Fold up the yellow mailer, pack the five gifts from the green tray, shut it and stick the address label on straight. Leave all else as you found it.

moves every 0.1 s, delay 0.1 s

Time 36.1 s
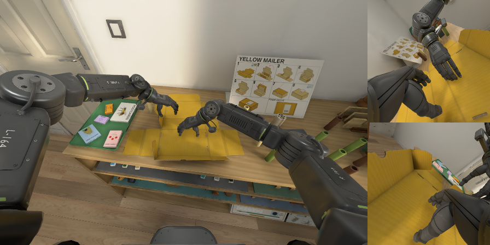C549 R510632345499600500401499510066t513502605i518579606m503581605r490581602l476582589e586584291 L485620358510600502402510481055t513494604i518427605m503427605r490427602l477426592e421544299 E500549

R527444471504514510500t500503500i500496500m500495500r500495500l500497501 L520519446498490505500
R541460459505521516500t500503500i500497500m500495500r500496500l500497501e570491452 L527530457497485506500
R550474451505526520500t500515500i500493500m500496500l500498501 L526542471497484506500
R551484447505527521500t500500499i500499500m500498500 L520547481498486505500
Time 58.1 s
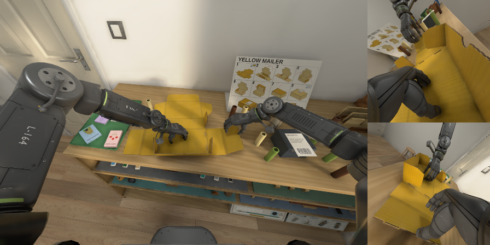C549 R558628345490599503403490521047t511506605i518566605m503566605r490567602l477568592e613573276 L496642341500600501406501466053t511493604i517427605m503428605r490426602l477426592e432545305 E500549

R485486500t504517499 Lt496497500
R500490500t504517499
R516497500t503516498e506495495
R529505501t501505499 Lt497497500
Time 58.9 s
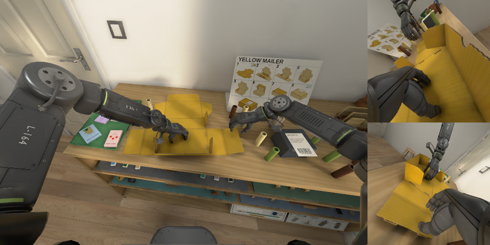C549 R567630345489599502403489521037t513516604i518566605m503566605r490567602l477568592e615572274 L496642341500600501406501466054t511493604i518427605m504426605r490426602l477426592e432545305 E500549

Lt498499501m500491502
hold
hold
Lt499499500
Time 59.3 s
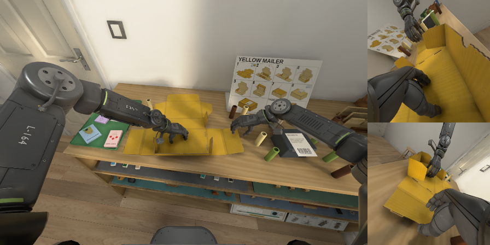C549 R569633345489599502403489521040t513513605i518566605m503566605r490567602l477568592e615574273 L496642341500600501406501466054t511493605i518427605m504426606r490426602l477426592e432544305 E500549

R501508501500500501500
R502522500501501504500 Lt499500500m499491501
R500527500501502506500
R494519500502502508500 Lt499500500
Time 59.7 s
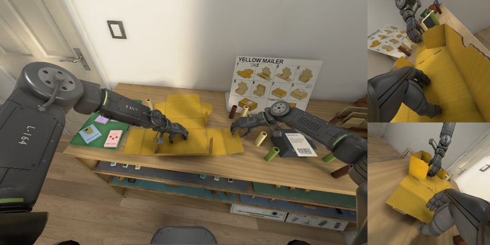C549 R569638345486599503403485522040t513513605i518566605m503566605r490567602l477568592e614577273 L496642341500600501406501466054t511494605i518427605m504426605r490426602l477426592e432544305 E500549

R488506500502501509500 Lt500501500
R484497500502500510500
R483488500502500510500 Lt501500500
R483480500503500510500e503498497
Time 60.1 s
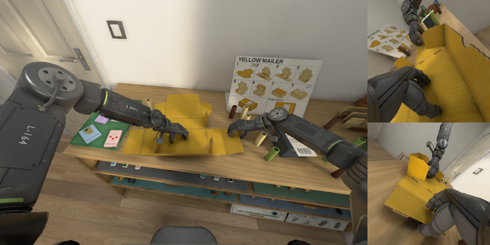C549 R564639345474596506406474522040t513513605i518566605m503566605r490567602l477568592e613580272 L496642341500600501406500466055t511494605i518427605m504427605r490426602l477426592e432545305 E500549

R483474500503500510500
R481473500502500510500 Lt501500500
R478475500501500509500
R475474500501500507500 Lt502500500
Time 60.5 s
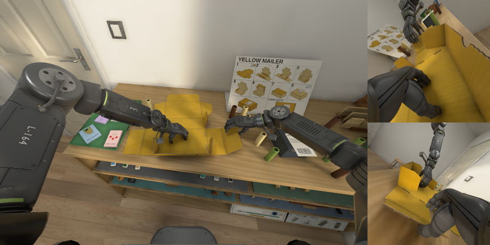C549 R559631345464593509409463521042t512511604i518566605m503566605r490567602l477568592e614579271 L496642341500600501406501467055t511494604i518427605m504427605r490426602l477426592e432545305 E500549

R472472500501500505500t501502500 Lm499490502
R470469500t501503500
R466470500 Lm498490502
R462471500e496490511 Lt502500501
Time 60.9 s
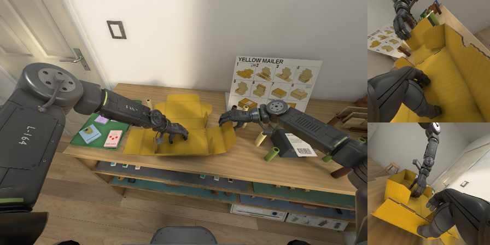C549 R549620345460591510411458521042t512511605i518566605m503566605r490567602l477568592e615577271 L496642341501600501406501467055t512495604i518427605m504427605r490426602l477426592e432545305 E500549

R459476500t501505500e493492514 Lt503500501
R457482500500500499500e490492517
R457488501500500498500t501505500e488494518
R458493501499500497500e485494520
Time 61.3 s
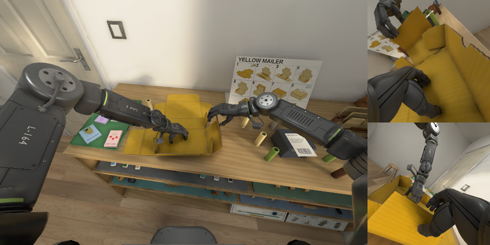C549 R535612345460591509411459521040t512513605i518566605m503566605r490567602l477568592e613574276 L496642341500600501406501467055t511494605i518427605m504427605r490426602l477426592e432545305 E500549

R462498501499500496500 Lt504500500
R466502501499500495500 Lm498490501
R474503500499500496500t501500499
R485502500
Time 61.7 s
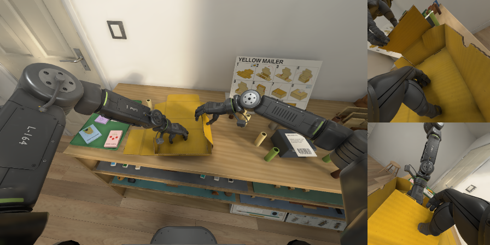C549 R521612345466594508409465521038t513515604i518566605m503566605r490567602l477568592e606572284 L496642341501600501406501467055t512494604i518427605m504427605r490426602l477426592e432545305 E500549

R502498500500500499500t501499500 Lt504501500
R521494500
R537491500
R546492501
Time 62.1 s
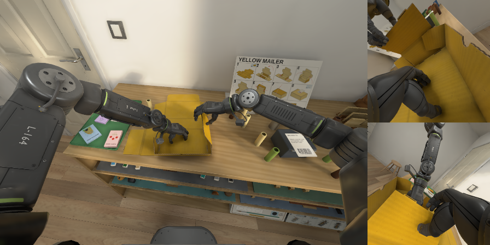C549 R526610345467594508408466521039t513514604i518566605m503566605r490567602l477568592e609571282 L496642341501600501406501467055t512494604i518427605m504426605r490426602l477426592e432545305 E500549

R549494501t500499500e519494481 Lt504501501
R550496501t499500500e518493481 Lt505501501
R545492500
R537485500t499500500
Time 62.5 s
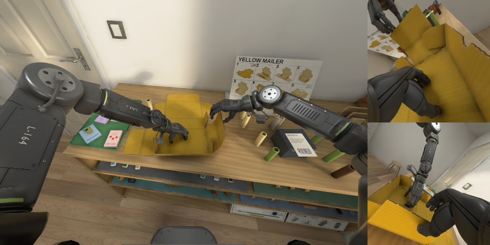C549 R541608345466594508409466521040t513513604i518566605m503566605r490567602l477568592e614569276 L496642341500600501406501467055t512494604i518427605m503426605r490426602l477426592e432545305 E500549

R524483500 Lm498492501
R512488501
hold
hold
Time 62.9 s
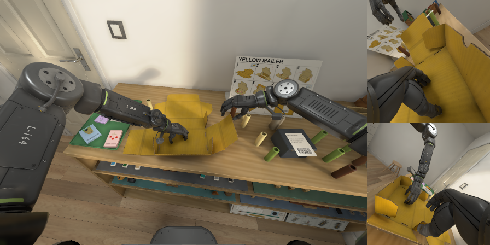C549 R550603345467594508409466521040t513513604i518566605m503566605r490567602l477568592e617567272 L496642341500600501406500467055t512494605i518427605m503426605r490426602l477426592e432545305 E500549

Lm498492502
Lt505501500m498493502
Rt500499500i500501501m500499500
Rt500494501i499507502m500492497r500495498l500499500
Rt500486501i497515501m501478483r500481490l502486498 Lt506501500
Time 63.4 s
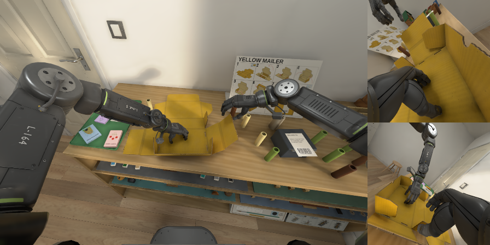C549 R550603345467594508408466521040t513513604i518567605m503565605r490566602l477568592e617567272 L496642341500600501406501467056t512495604i518427605m503426605r490426602l477426592e432545305 E500549

Rt500480499i496519498m501473467r502468470l505469485 Lm499493502
Rt500482498i496516497m501481463r502473462l506467467
Rr502487465l504480463
Rl501494476
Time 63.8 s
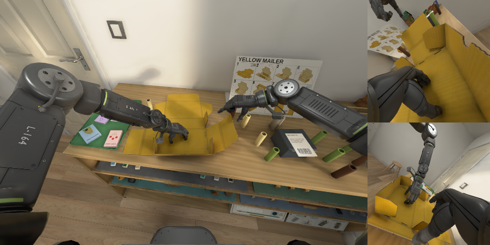C549 R550603345467594508408466521057t512492604i513588604m504537569r491534568l482533569e617567272 L496642341501600501406501467056t512495604i518427605m503426605r490426602l477426592e432545305 E500549

Rm501500496l500501489
Lm498493502
R492502510502500496500t500505501i500495501l500501497 Lt506500501
R480506527507499488500t500511501i500489502 Lm498494502
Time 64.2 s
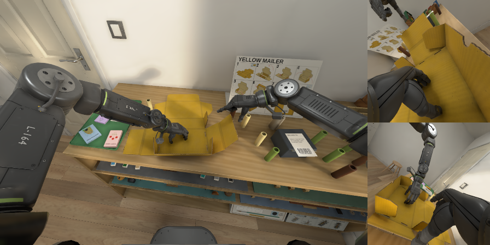C549 R549603345468594508408466521059t512490604i513588604m506537562r492533556l482533551e617567273 L496642341501600501406501467056t512495604i518427605m503426605r490426602l477426592e431545305 E500549

R468509542511499481500t500513501i500489501
R462510550514499477500t500513500i500488500e459489546
R463514549514499477500t500512500i500488500 Lm499493501
R467522544514499479500t500512500i500488500
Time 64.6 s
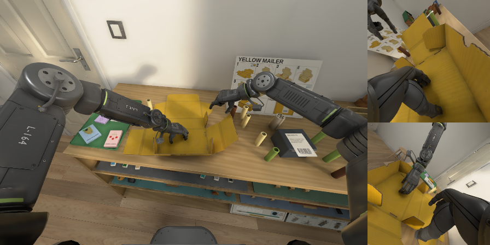C549 R539607361491597521402487516036t512506604i513573605m506537562r492533556l482533550e604565288 L496642341501600501406501467056t513495605i518427605m503426606r490426602l477426592e432545305 E500549

R475535533511499484500t500508500i500491500
R485549519t501511499i501490499m500500499r500500499l500500499
R494554508503500496500t500499500i500498500m500499500l501500500
R499549502t500502500i500497500l501500500e489521501 Lm499495501
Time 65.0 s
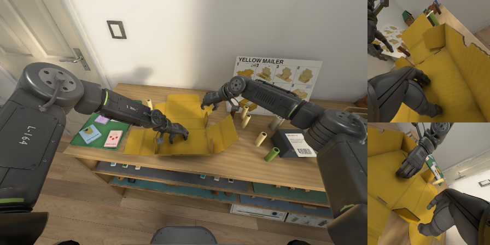C549 R533622370504595530401499514019t513517604i513561605m506537562r492533555l482533550e593570294 L496642341500600501406500467055t513494605i518427605m504426605r490426602l477426592e432545305 E500549

R500535500t500507499i500492499l501500500 Lt505501500
R500518500501500499500t502525493i503476492m500500498r500501498l500500498
R500507500t500501500i500500501m500501500r500501500l499500500
Ri499508502r500500501l500500501
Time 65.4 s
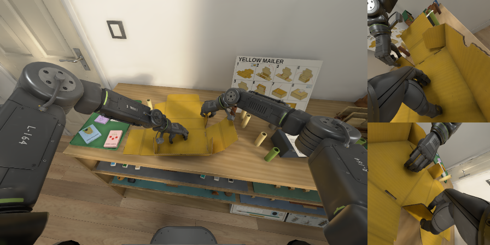C549 R533631370504595530401500514000t513529602i514547602m506536561r492534554l483533549e591573294 L496642341500600501406500467056t513494605i518427605m504426605r490426602l477426592e432544305 E500549

Rl500500501 Lm498496502
hold
Rt500505500i500495500 Lt505501500
Ri500495500
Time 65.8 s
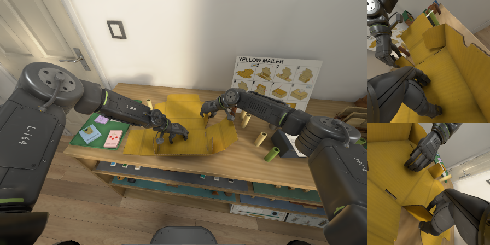C549 R533631371505595530401500514017t513519604i513560605m506537562r492534556l482533550e591573294 L496642341500600501406501467056t513495605i518427605m503426605r490426602l477426592e432545305 E500549

Rt500506500i500495500
Rt500504500i500495500 Lt505500500
Rt500503500i500495500
Rt500503500i501495500 Lm498496501
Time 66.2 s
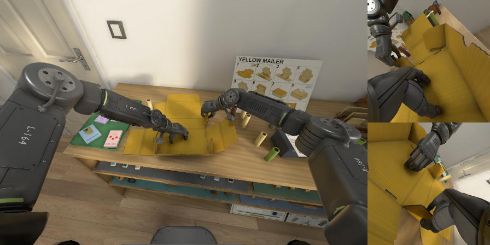C549 R533631371505595531401500514007t513525604i513553606m506537562r492534556l482533550e591573294 L496642341501600501406501467056t513495604i518427605m503426605r490426602l477426592e432545305 E500549

Rt500503500i501494500
Rt500503500i501495500 L498510498499499501500
Rt500504500i501495500
Rt500504500i501494499 Lm499497502
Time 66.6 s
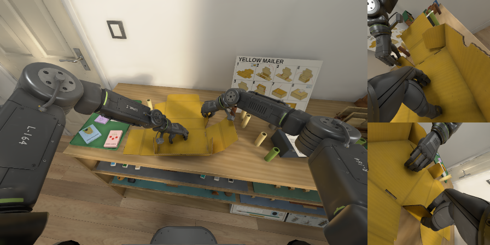C549 R533631371505595531401500514001t513529604i514547606m506537562r492534556l482533550e591573295 L496642341500600501406501467056t512495604i518427605m503426605r490426602l477426592e432545305 E500549

Rt500504500
Rt500501500i500499500 Li500501500
Rt501508497i501492497m500499499r500500499 Lt506499501
Rt501516494i502484493m500500497r500500497l500500498 Lm499498502
Rt502521490i504478488
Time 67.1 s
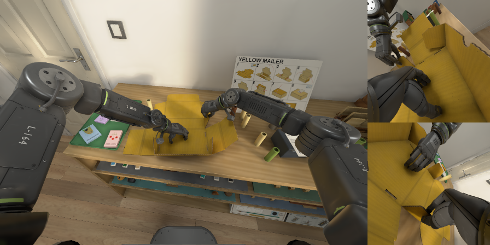C549 R533631371505595531401500514000t513532604i515543605m506537561r492534555l482533550e591573295 L496642341500600501406501467055t513495604i518427605m503426605r490426602l477426592e432545305 E500549

Rt502520491i503479489m500500497l501500498
Rt503521491m500500497r500500498l501501498
Rr500500498
Rm500500497r500500498l500500498 Lm498498502
Rr500500498l500500498
hold
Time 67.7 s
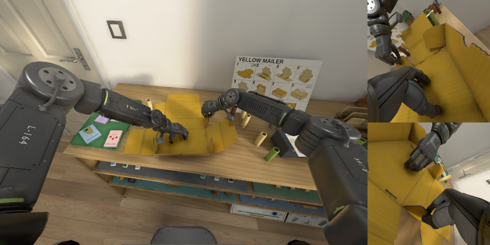C549 R533631371505595531401500514000t513533604i515542605m506537555r492534550l482534545e591573295 L496642341500600501406500467055t513495605i518427605m503426605r490426602l477426592e432544305 E500549

Rm500500498r500500498l500500498 Lm498499502
R500499498
R500498496
R500495493m500501499r499501499l500501499
R500493489501500500500 L498510498
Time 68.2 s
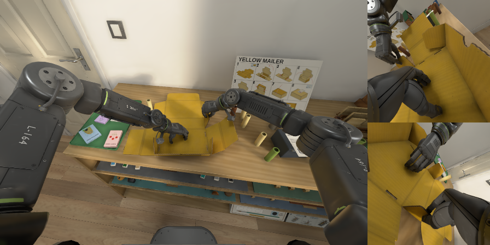C549 R533630369505595531401500514000t513533604i515543605m506537554r492534549l482534544e592572294 L496642341500600501406501467055t513495605i518427605m503426605r490426602l477426592e432544305 E500549

R500492485503500500500
R500492481504500499500
R499493477505500499500r500501499l500501499
R498494474505500499500
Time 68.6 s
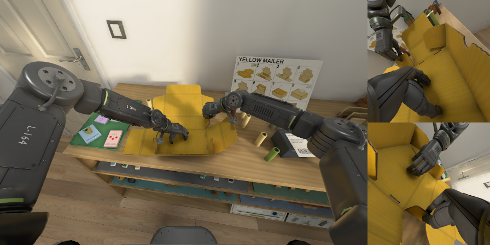C549 R533628365505594535401500515000t512533604i514543605m506538553r491534548l482535543e597571291 L496642340500600501406501467056t513495605i518427605m504427605r490426602l477426592e432544304 E500549

R497497471505500499500 Lt505498500
R496502469506500499500
R494506468507500499500e515500487
R493511469508500499500e513504487
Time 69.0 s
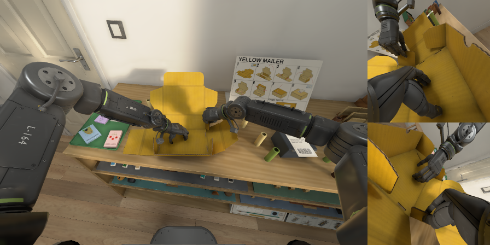C549 R532628354507590543401500515000t511533604i514543605m506538553r491535547l482535543e605570285 L496642340501600501406501467056t513495604i518427605m504427605r490426602l477426592e432545304 E500549

R494514472507499499500
R495515477505499499500
R497513484 Lt506497500
R498511490t507520491r500501500 Lm497499501
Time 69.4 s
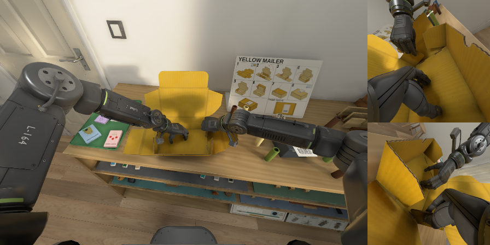C549 R531632347507586550401500515000t511533604i514543605m506538553r491535547l482535543e608573282 L496642340501600501406501467056t512495604i518427605m504427605r490426602l477426592e432545305 E500549

R498509494
hold
hold
hold
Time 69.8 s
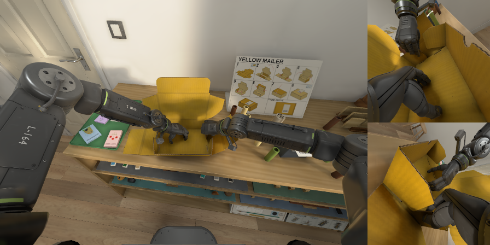C549 R530634346507586550401500514000t512533604i514543605m506538553r492536547l482535543e608574281 L496642341500600501406501467056t513495604i518427605m503426605r490426602l477426592e432545305 E500549

L498484499t506497501m498500502
L496460498499500499500t506496501
L485446493500503492500t500499500
L472451483501506484500t496501500m502501499
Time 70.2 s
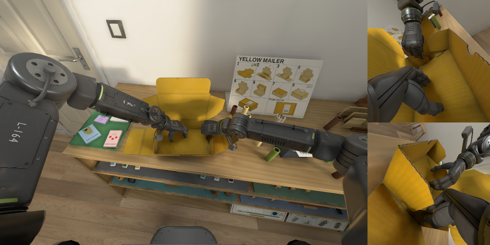C549 R530634345507587550401500514000t512533604i515543605m506538553r492536547l482535543e608574280 L495632339503600500405503468053t518492605i518427605m501426607r489426602l477426592e428537301 E500549

L457469475501510475500t495502500
L447485472501512469500t496502500
R499502499 L439496472502513467500
L440500473503512468500
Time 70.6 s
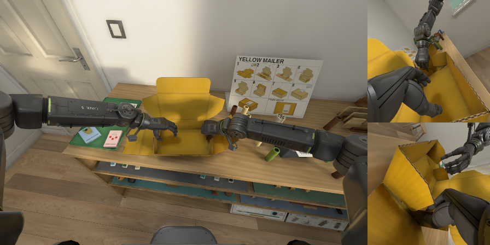C549 R531634345507587550401500514000t512533604i515543605m506538553r492536547l482535543e609574280 L481623330535594499408534481054t513494605i518427605m503427606r490426602l477425592e396555284 E500549

L458500480503508477500
L479500490
hold
hold
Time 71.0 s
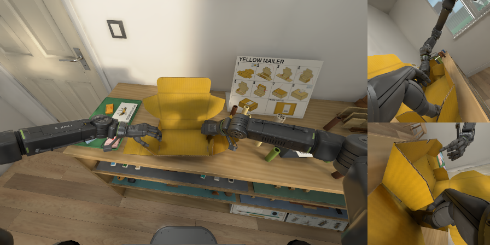C549 R531634345507586550401500514000t512533604i515543605m506538553r492536547l482535543e609574280 L471623326553585498416552488054t512494605i518427605m503427606r490426602l477425592e388564274 E500549

L500500499
hold
Li500499500
Lt514494501i501491499m500497500
Lt537474495i502477495m500486500r499492500l499497499
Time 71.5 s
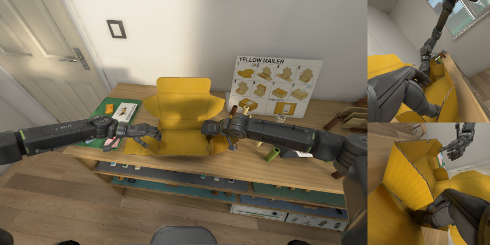C549 R531634345507586550401500514000t512533604i515543605m506538553r492536547l482535543e609574280 L470623326553585498416553488055t515493605i518425605m503426606r490426602l477425592e388565274 E500549

Lt547453481i503463485m500463494r498476496l496488495
Lt532439466i504465480m500457487r497460486l492479488
Lt501441462i503479486m501465485r497465484l491476482
Lt488461473i502491492m501482488
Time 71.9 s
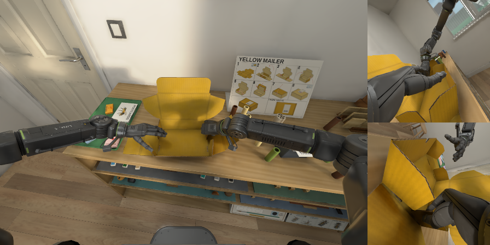C549 R531634345507586550401500514000t512533604i515543605m506538553r492536547l482535543e609574280 L470623326553585498416553488036t562433576i522386588m503382595r487389592l470407582e388565274 E500549

Li501494494m500491492r499492493
Lt495494495m500494494r499495494
Rt507520491i504480490 Lt495497499
Ll499498497
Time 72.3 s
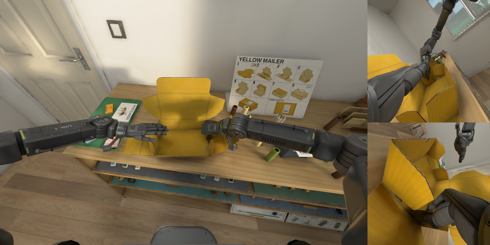C549 R531634345507586550401500514000t512533604i514543605m506538553r492536547l482535543e609574280 L470623326553585498416553488025t550414563i523380582m504373587r485380584l467399575e388565274 E500549

L500498499500499501500m500499499
L499490499501491505500
L497480499502482510500
L497472498503476514500
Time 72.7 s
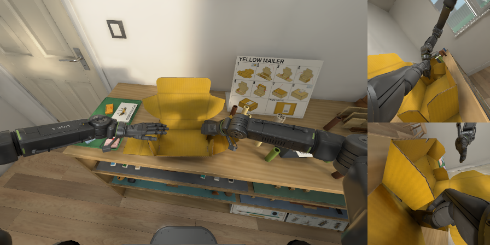C549 R531634345507587550401500514000t513533604i514543605m506538553r492536547l482535543e609574280 L470621326548588503414548480025t546413563i523380582m504371586r485379582l467399575e386561271 E500549

L497471498503475514500
L499478498502482509500
L499488499
hold
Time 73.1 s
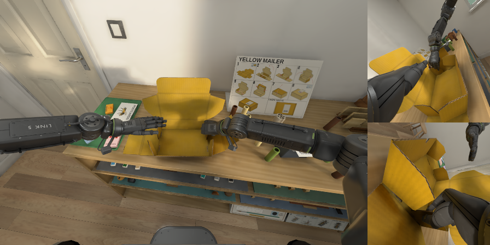C549 R531634345507587550401500514000t513533604i514543605m506538553r492536547l482535543e608574281 L468613326535593515416538461025t546413563i523380582m504371586r485379582l467399575e383547268 E500549

hold
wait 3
L501499499
L502498498
L502498497
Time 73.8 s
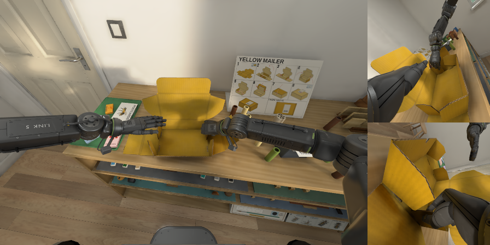C549 R531634345507587550401500514000t513533604i514543605m506538553r492536547l482535543e608574280 L468613326534593515416538461025t546413563i523380582m504371586r485379582l467399575e383547268 E500549

hold
hold
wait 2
Lt509506503i499504504m500502502r500500501
Lt519527517i497512512m500510509r501504505l500498498
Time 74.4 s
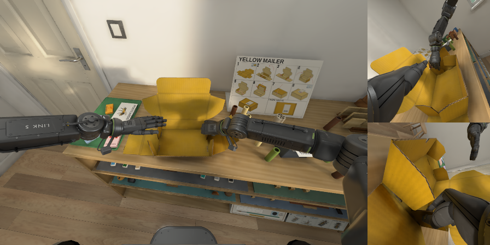C549 R531634345507587550401500514000t513533604i514543605m506538553r492536547l482535543e609574280 L469613325534593515416538461025t546413563i523380582m504371586r485379582l467399575e384547268 E500549

Lt512553532i496520517m500525516r502511510l503501502
Lt484573539i496526518m500529516r504523516l506508508
Lt452575526m500528510r503521513l508511510
Lt454550511i499512506r502516508l506508507
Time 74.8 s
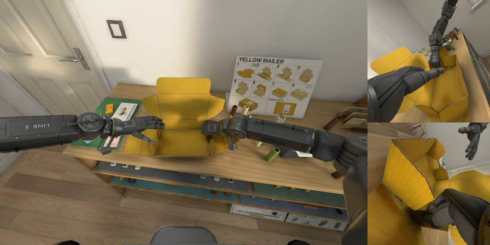C549 R531634345507587550401500514000t513533604i514543605m506538553r492536547l482535543e609574280 L469613325534593515416538461050t561459593i519398598m504393601r487390592l470401577e384547268 E500549

Lt470528499r501511505l504505504
Lm500503501l502504503
L501500500t495497500i500503501m500504500r500508502l501505503
L500504501t497489501i500509501m500509500r500511501l501508504
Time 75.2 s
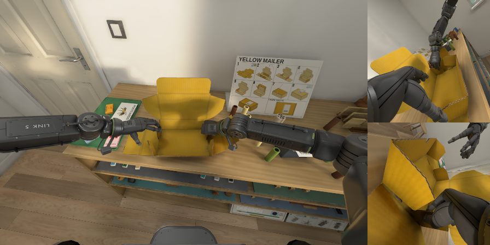C549 R531634345507587550401500514000t513533604i514543605m506538553r492536547l482535543e609574280 L469613325534593515416538461081t515509604i518410604m504410605r489408601l475410585e384547268 E500549

L500509502501499501500t498485501i500512501m500512500r500513500l501509504
L500512502t500494500i500513500m500513500r500512500
L500514501t500496500i500505500m500506500r500505500l501507503
L501515501t500498500i500504500m500505500r500504500
